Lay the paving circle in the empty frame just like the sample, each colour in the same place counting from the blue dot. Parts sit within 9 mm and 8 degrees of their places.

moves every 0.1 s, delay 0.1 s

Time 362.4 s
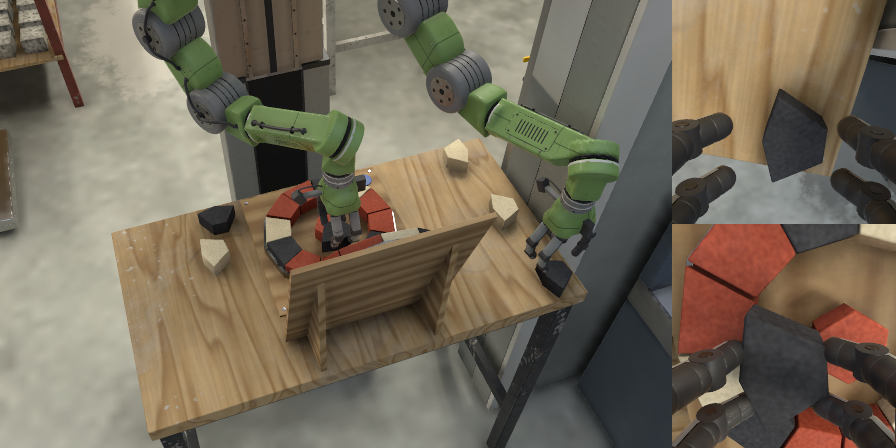C550 R496767470500600500467500594043t519471646i518530646m482525645r482474646e436723515 L605768453499600501589501546061t518539647i518461647m482461647r482538646e556706512

hold
L500498500499500499500
hold
hold
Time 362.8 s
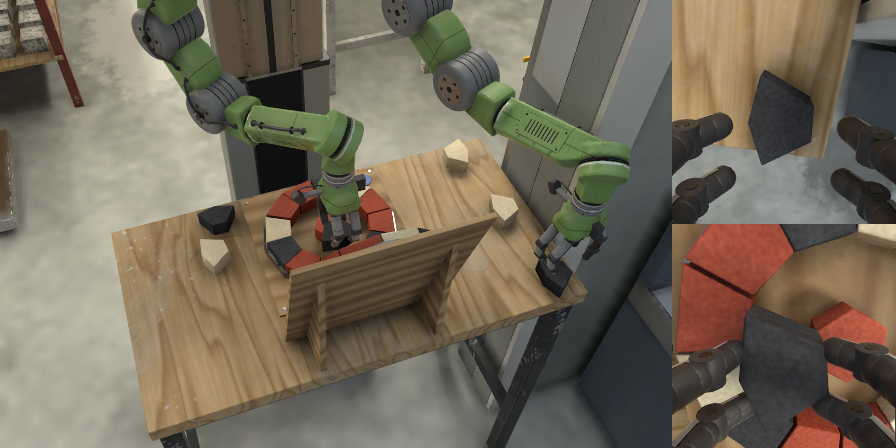C550 R496767470500600500467500594043t519471646i518530646m482525645r482474646e436723515 L607767452500600500590500544061t518539647i518461647m482461647r482538646e556705511

hold
L498499501
R498499500 L496499500
R497499500
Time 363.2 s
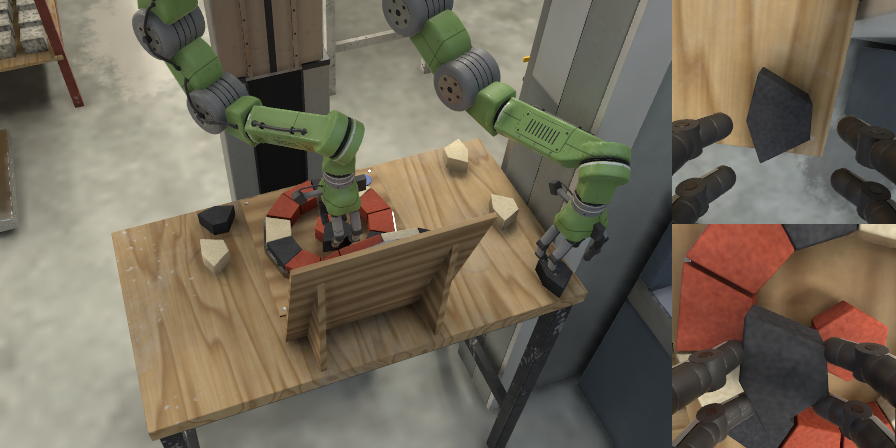C550 R496767470500600500467500594043t519471646i518530646m482525645r482474646e436723515 L607767452500600500590500544061t518539647i518461647m482461647r482538646e556706511

hold
R498499500
R499499500
hold
